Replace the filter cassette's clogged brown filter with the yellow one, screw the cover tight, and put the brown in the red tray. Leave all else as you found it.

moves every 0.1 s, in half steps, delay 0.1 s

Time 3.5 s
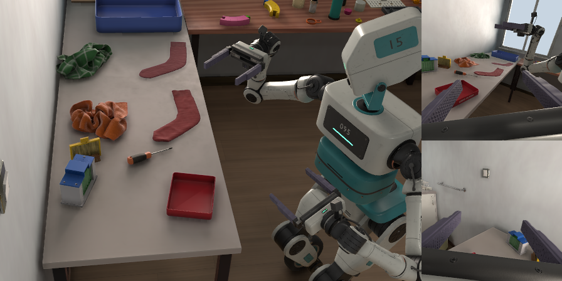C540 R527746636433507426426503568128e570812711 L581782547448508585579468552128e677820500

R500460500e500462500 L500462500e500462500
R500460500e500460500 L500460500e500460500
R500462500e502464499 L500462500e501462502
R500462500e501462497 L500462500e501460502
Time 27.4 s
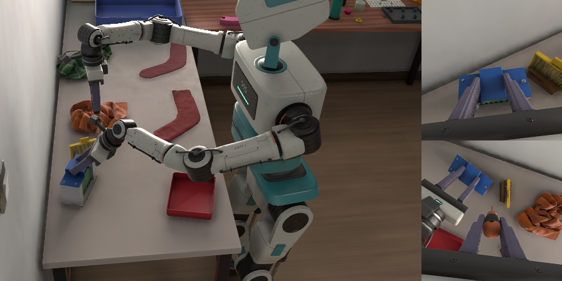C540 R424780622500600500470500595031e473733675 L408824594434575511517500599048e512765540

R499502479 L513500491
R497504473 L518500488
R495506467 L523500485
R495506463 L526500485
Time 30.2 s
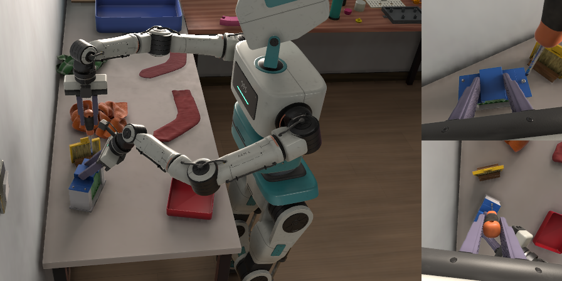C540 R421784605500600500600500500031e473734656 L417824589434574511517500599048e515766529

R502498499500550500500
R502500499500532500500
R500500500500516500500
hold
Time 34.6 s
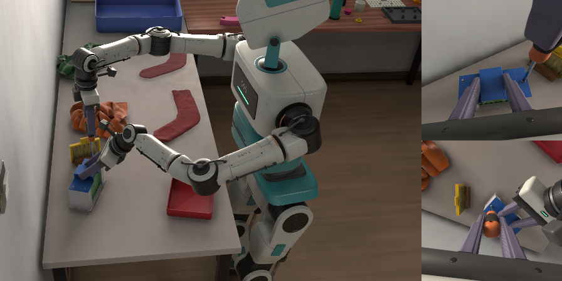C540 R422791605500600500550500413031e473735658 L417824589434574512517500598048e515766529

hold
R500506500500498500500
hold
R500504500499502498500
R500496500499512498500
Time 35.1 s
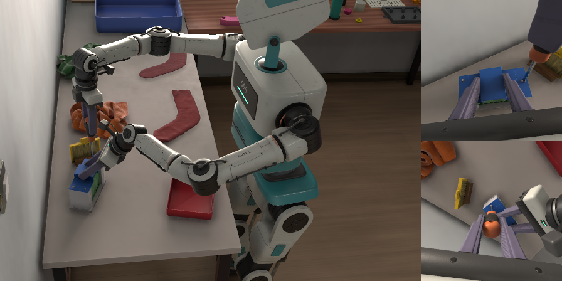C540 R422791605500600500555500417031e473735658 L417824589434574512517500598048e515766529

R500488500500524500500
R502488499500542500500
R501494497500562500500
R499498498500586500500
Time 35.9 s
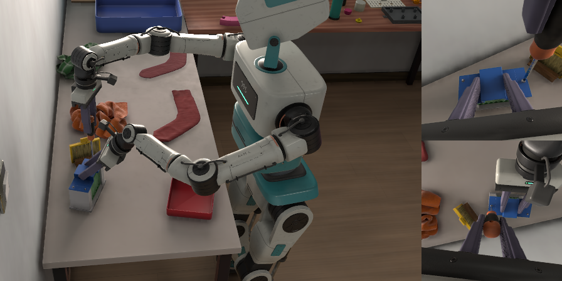C540 R422790604500600500456500410031e473734658 L417824589434575511517500599048e515766529

R500500500500612500500
R499500498500614500500
R499498498498614501500
R500498500498612501500
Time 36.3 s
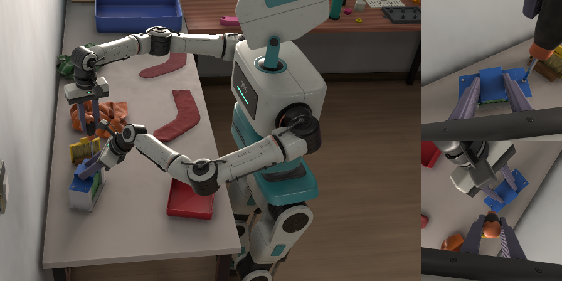C540 R421790604500600500403500475031e473734657 L417824589434575511517500599048e515766529

R498498501500612500500
R498498501500612500500e501508497
R500498500500612500500
R501500502500614500500
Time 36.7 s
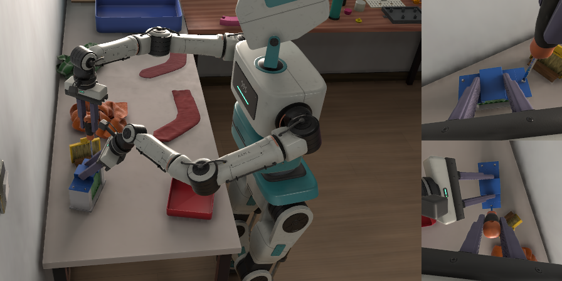C540 R421790604500600500418500557031e473736657 L417824589434575511517500599048e515766529

R501500502500614500500
R501500502500612500500
R500498500500612500500
R500498500500612500500
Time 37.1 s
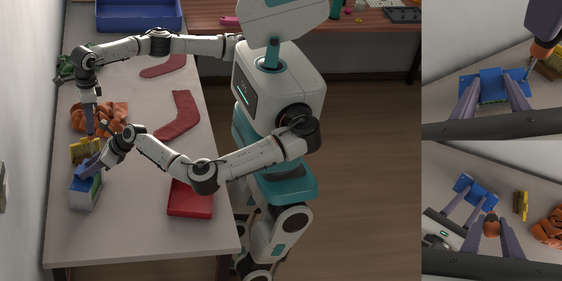C540 R421790605500600500490500600031e473736657 L417824589434575511517500599048e515766529

R502498499500612500500
R503500501500614500500
R501500502500610500500
R501498502500594500500
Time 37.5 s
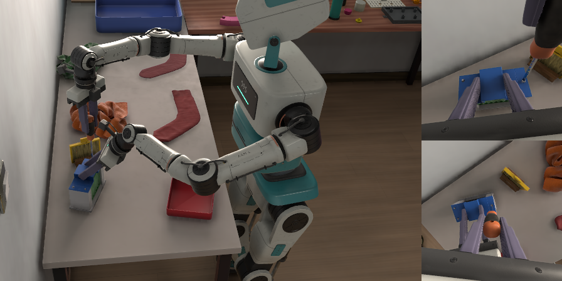C540 R422790605500600500569500572031e473736658 L417824589434575511517500599048e515766529

R500498500500572500500
R500498500500540500500
hold
R500500500500502500500
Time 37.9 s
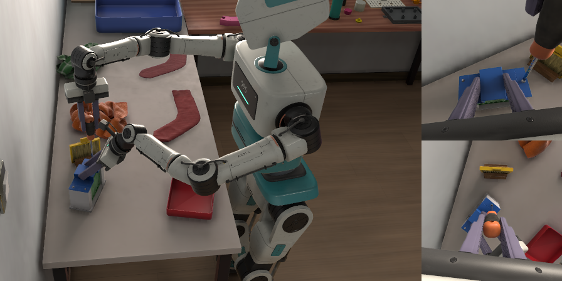C540 R422790605500600500594500535031e473736658 L417824589434575511517500599048e515766529

hold
hold
R501506502
R501512502500496500500
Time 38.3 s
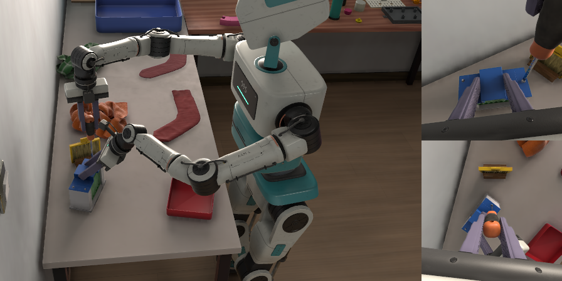C540 R422790605500600500594500535031e473737658 L417824589434574511517500599048e515766529

R499510503500474500500
R500506500500446500500
R500506500500420500500
R500506500502402499500
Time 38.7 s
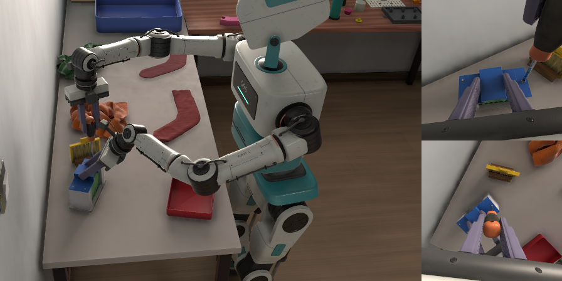C540 R422791605500600500574500567031e473737658 L417824589434574512517500599048e515766529

R498506501502396499500
R498506501500394500500
R500506500500394500500
R500506500500394500500
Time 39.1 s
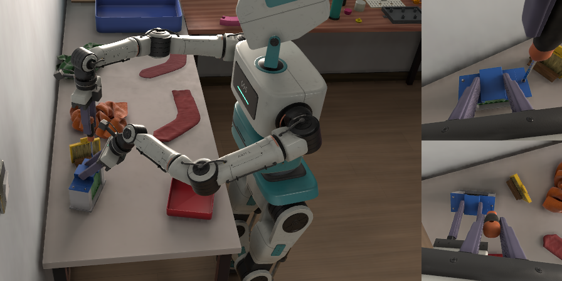C540 R421791605500600500504500600031e473737658 L417824589434574512517500599048e515766529

R500506500500392500500
R500506500500392500500
R500506500502394499500
R500506500502394499500
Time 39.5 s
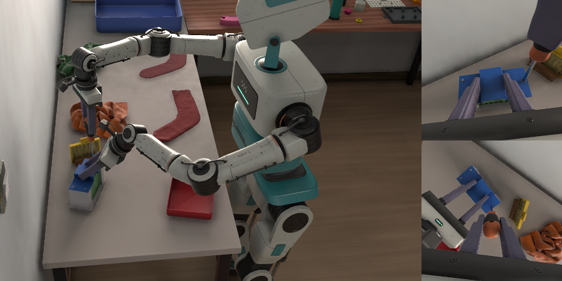C540 R421791605500600500430500571031e473736658 L417824589434574512517500599048e515766529

R500506500500394500500
R500506500500394500500
R500506500500394500500
R500506500500392500500
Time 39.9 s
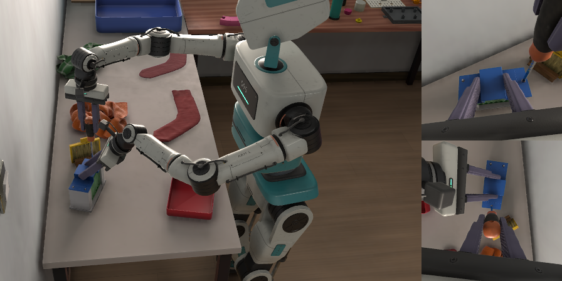C540 R422791605500600500400500499031e473736658 L417824589434574512517500599048e515766529

R500506500502392499500
R500506500502394499500
R500506500500394500500
R501506502500394500500
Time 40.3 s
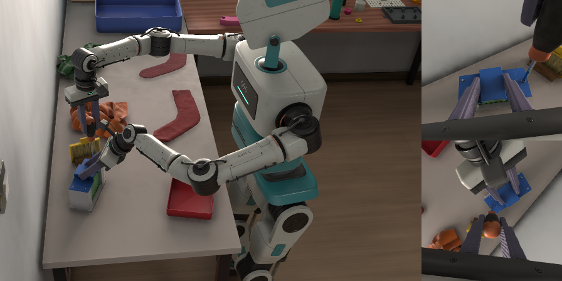C540 R422791605500600500432500427031e473735658 L417824589434574512517500599048e515766529

R500506500500394500500
R498506501502392499500
R500506500502392499500
R501506502500396500500
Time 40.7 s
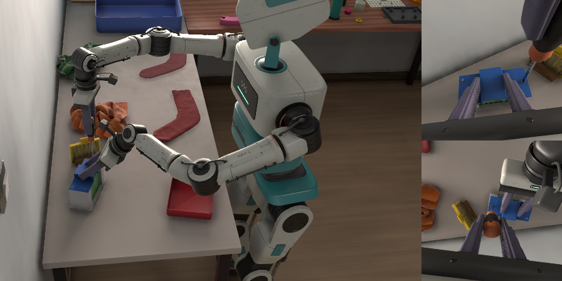C540 R422791605500600500507500400031e473735658 L417824589434574512517500599048e515766529

R499506503500412500500
R498506501500432500500
R500506500500462500500
hold
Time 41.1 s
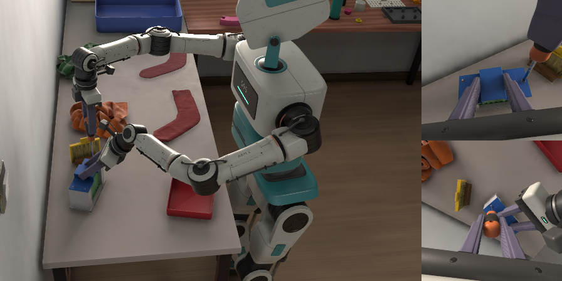C540 R422791605500600500554500416031e473735659 L417823589434574512517500599048e515766529

R500506500500498500500
hold
hold
R500496500500510500500
R500488500500524500500
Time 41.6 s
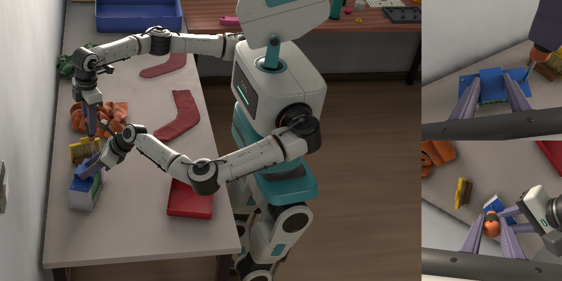C540 R422791605500600500554500416031e473735659 L417824589434574512517500599048e515766529

R500488500500544500500
R502494499500564500500
R500498500500586500500
R499498498500602500500
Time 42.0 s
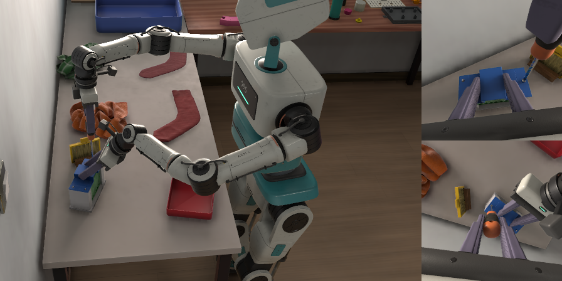C540 R422790605500600500517500401031e473734658 L417824589434574511517500599048e515766529

R499498498500610500500
R500498500500612500500
R500498500498612501500
R500500500498612501500
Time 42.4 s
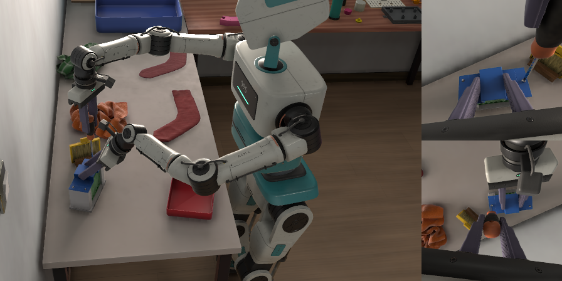C540 R422789605500600500438500422031e473734658 L417824589434575511517500599048e515766529

R500500500500612500500
R500498500500614500500
R499498498500614500500
R498498501498612501500
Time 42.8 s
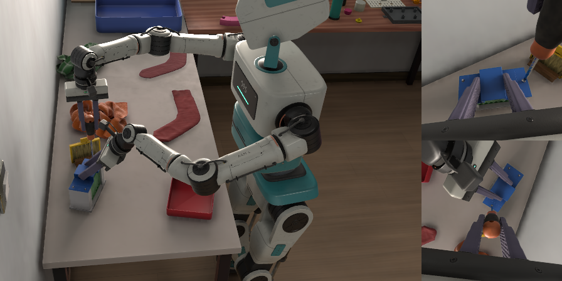C540 R422789605500600500400500497031e473734657 L417824589434575511517500599048e515766529

R500500500498612501500
R500500500500612500500
R500498500500612500500
R500498500500614500500
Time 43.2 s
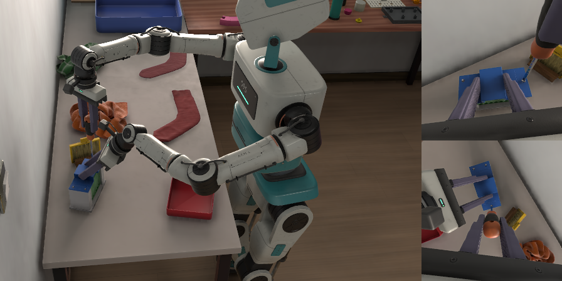C540 R421790605500600500432500573031e473734658 L417824589434575511517500599048e515766529

R499498503500614500500e500506500
R501500502500612500500
R501500502500612500500
R501498502500614500500
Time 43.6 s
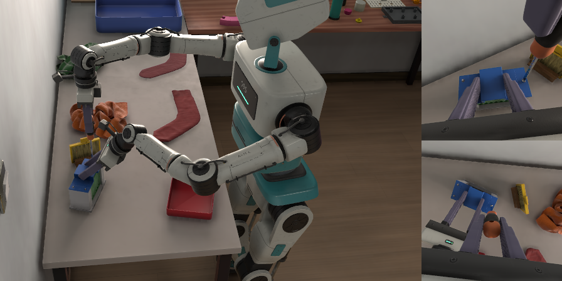C540 R421789605500600500512500599031e473735658 L417824589434575511517500599048e515766529

R501498502500614500500
R500500500500610500500
R502500499500592500500
R502500499500570500500
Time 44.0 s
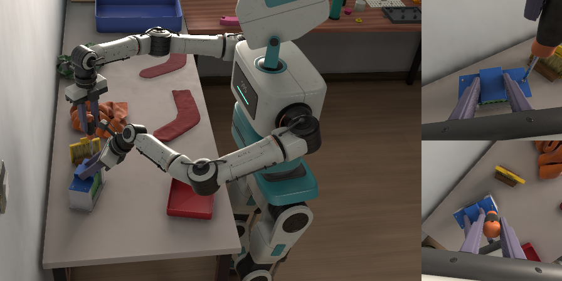C540 R421789605500600500582500557031e473736658 L417824589434575511517500599048e515766529

R501498502500540500500
R501498502500514500500
hold
hold
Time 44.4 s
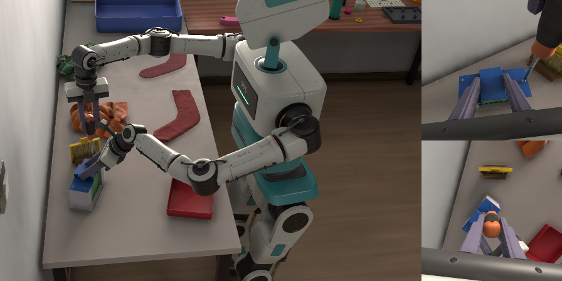C540 R422789605500600500594500535031e473736658 L417824589434575511517500599048e515766529

R501506497
R501514497500496500500
R500512500500474500500
R500506500500446500500
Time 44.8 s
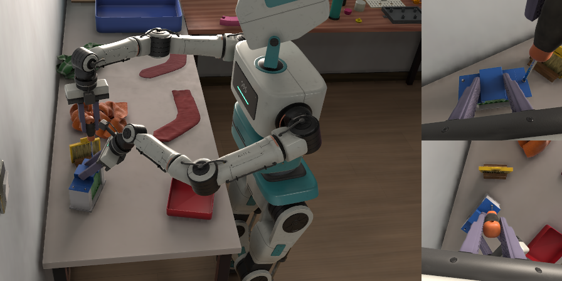C540 R422791605500600500590500543031e473736658 L417824589434574511517500599048e515766529

R500506500500420500500
R500506500500402500500
R498506501502396499500
R497506499502394499500
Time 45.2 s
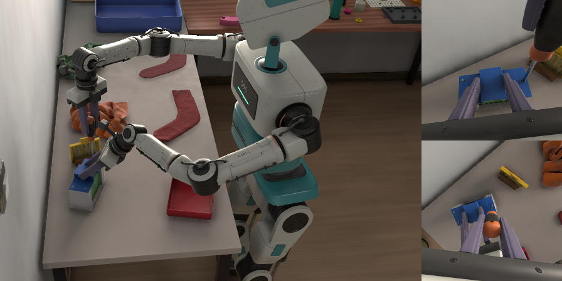C540 R422791605500600500542500591031e473736658 L417824589434574511517500599048e515766529

R499506498500394500500
R500506500500394500500
R500506500500392500500
R500506500500392500500
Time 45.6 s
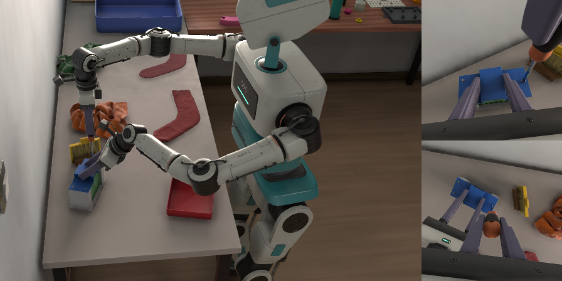C540 R422791605500600500463500593031e473736658 L417824589434574511517500599048e515766529

R499506498500394500500
R499506498502394499500
R499506498500394500500
R500506500499394498500
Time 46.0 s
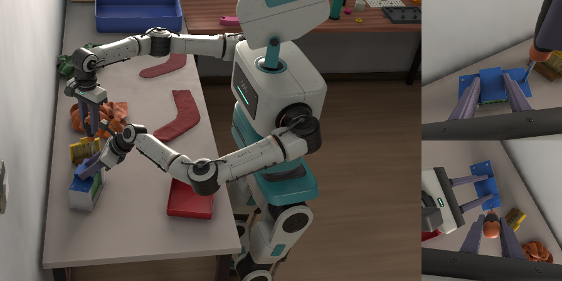C540 R422791604500600500407499538031e473735658 L417823589434574512517500599048e515766529

R500506500499394498500
R500506500500392500500
R500506500500392500500
R500506500500394500500
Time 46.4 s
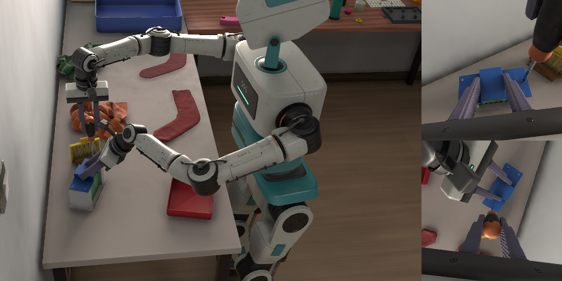C540 R422791605500600500409500459031e473735658 L417823589434574512517500599048e515766529

R500506500502394499500
R499506498502394499500
R500506500500394500500
R500506500499394498500
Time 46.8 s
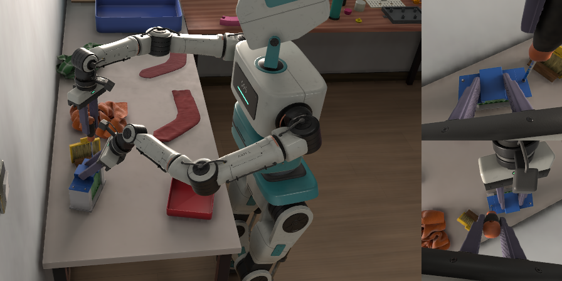C540 R422791604500600500466500406031e473735658 L417823589434574512517500599048e515766529

R500506500499392498500
R500506500500396500500
R500506500500412500500
R500506500500432500500
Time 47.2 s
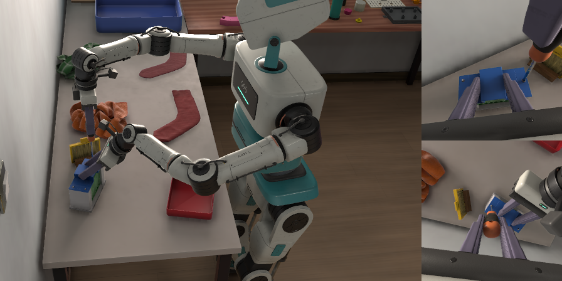C540 R422791605500600500540500408031e473735658 L417823589434574512517500599048e515766529

R500506500500460500500
hold
hold
R500496500500512500500
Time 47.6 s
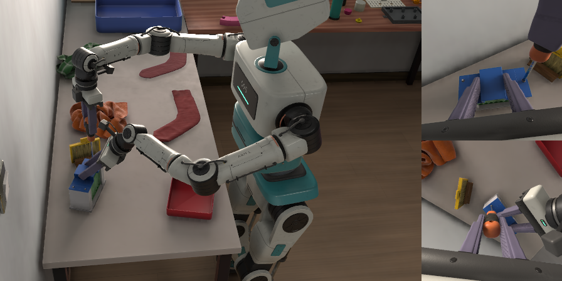C540 R422791605500600500555500417031e473735659 L417823589434574512517500599048e515766529

R500488500500526500500
R500488500500544500500
R500494500500562500500
R500498500500584500500
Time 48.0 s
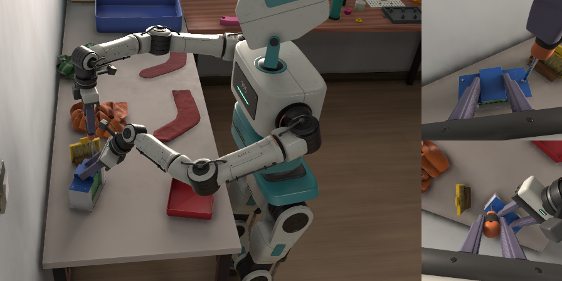C540 R422789605500600500525500403031e473734658 L417824589434574511517500599048e515766529

R499498498498602501500
R499498498498610501500
R500498500499612498500
R500500500499614498500
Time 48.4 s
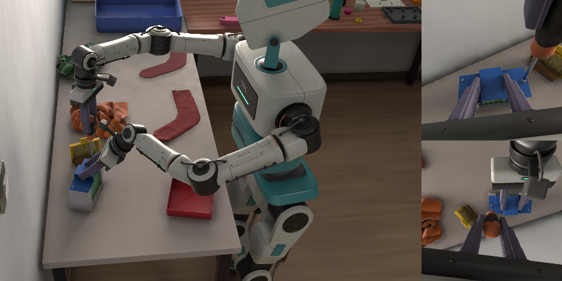C540 R422789605500600500447500415031e473734658 L417824589434575511517500599048e515766529

R500500500500614500500
R500500500501612502500
R499498498501612502500
R499498498498612501500
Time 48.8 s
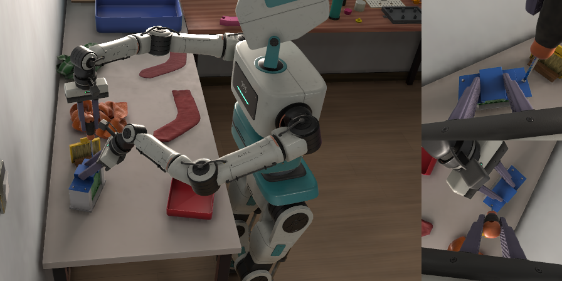C540 R421789604500600501401500486031e473734657 L417824589434575511517500599048e515766529

R500498500498612501500
R501500502500612500500
R500500500500614500500
R500498500500614500500e501508497
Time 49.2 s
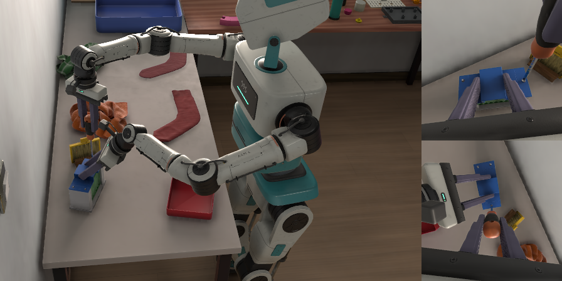C540 R421789605500600500425500566031e473734657 L417824589434575511517500599048e515766529

R499498503500612500500
R501500502500612500500
R500498500501614502500
R500498500501614502500
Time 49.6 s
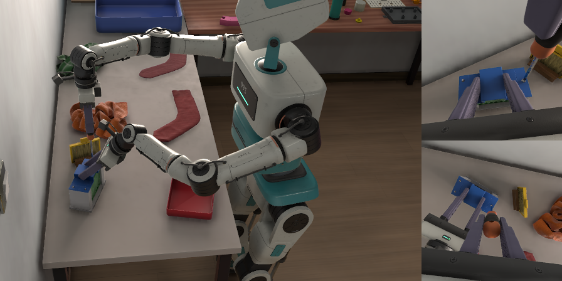C540 R421789605500600500502500600031e473735657 L417824589434575511517500599048e515767529

R500498500500612500500
R501498502498612501500
R503498501500610500500
R501498502500594500500
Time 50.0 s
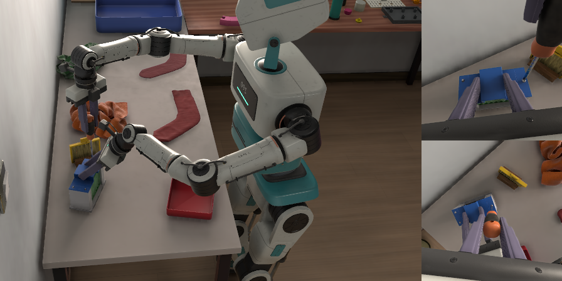C540 R421789605500600500576500565031e473736658 L417824589434575511517500599048e515767529

R500500500500572500500
R500508500500540500500
R500514500500508500500
R500510500500474500500
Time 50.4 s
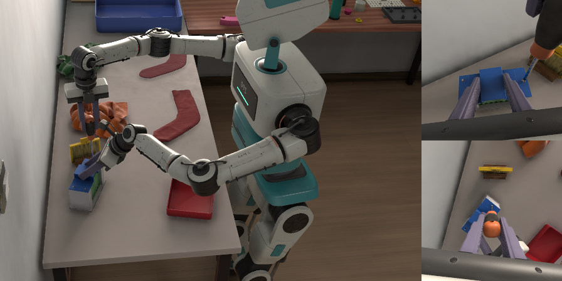C540 R422791605500600500593500536031e473736658 L417824589434575511517500599048e515767529

R500506500500446500500
R500506500500420500500
R498506501500402500500
R498506501500396500500
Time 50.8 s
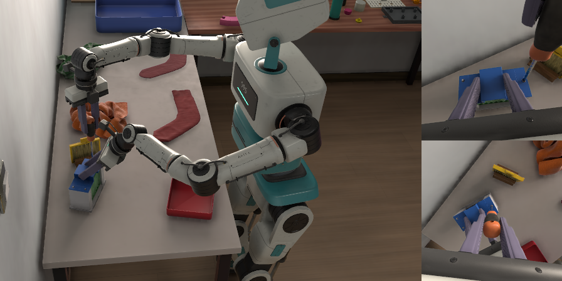C540 R421791605500600500559500580031e473736658 L417824589434574511517500599048e515767529

R498506501500394500500
R500506500500392500500
R500506500500392500500
R499506498500394500500
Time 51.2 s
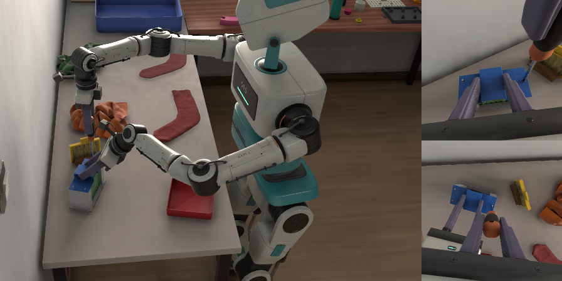C540 R422791605500600500483500599031e473736658 L417824589434574511517500599048e515767529

R497506499502394499500
R499506498500392500500
R500506500500392500500
R500506500500392500500
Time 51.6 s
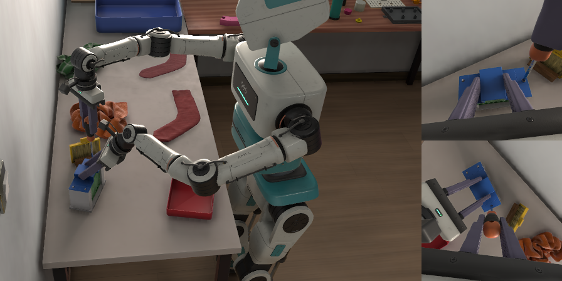C540 R421791605500600500417500556031e473736658 L417824589434574511517500599048e515767529

R500506500500394500500
R500506500500394500500
R500506500500392500500
R500506500500392500500
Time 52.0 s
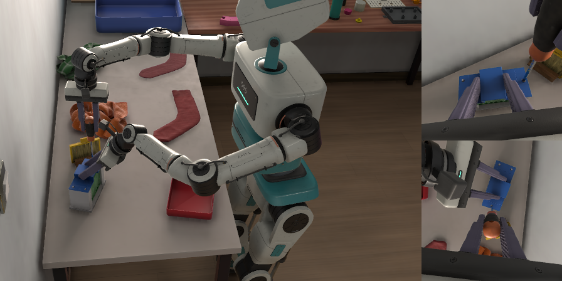C540 R422791605500600500402500478031e473735658 L417824589434574511517500599048e515767529

R500506500502392499500
R500506500502394499500
R500506500500394500500
R498506501499392498500
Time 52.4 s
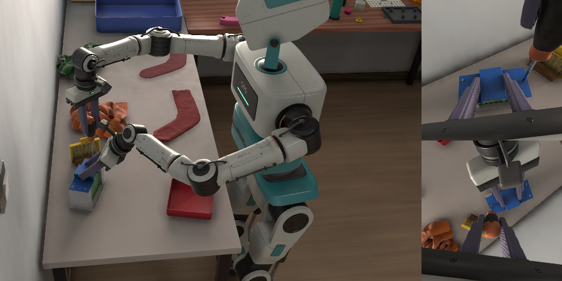C540 R422791604500600500448500414031e473735658 L417824589434574511517500599048e515767529

R498506501499392498500
R500506500500394500500
R500506500500396500500
R500506500500410500500
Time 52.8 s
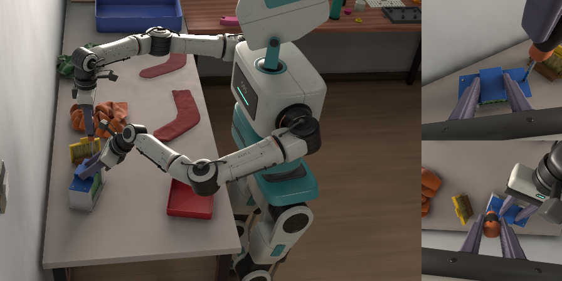C540 R422791605500600500526500403031e473735658 L417823589434574511517500599048e515767529

R500506500500432500500
R500506500500460500500
hold
hold
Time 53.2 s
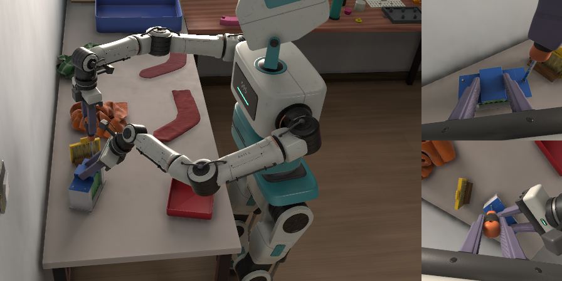C540 R422791605500600500555500417031e473735658 L417824589434574511517500599048e515767529

hold
R500496500500510500500
R500488500500524500500
R500488500500544500500
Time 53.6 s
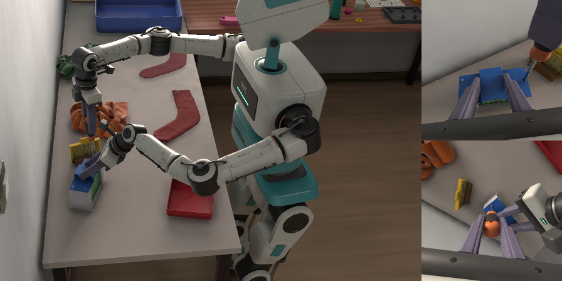C540 R422790605500600500548500412031e473734658 L417824589434575511517500599048e515767529

R500494500500564500500
R500498500500586500500
R500498500500602500500
R501498497498610501500
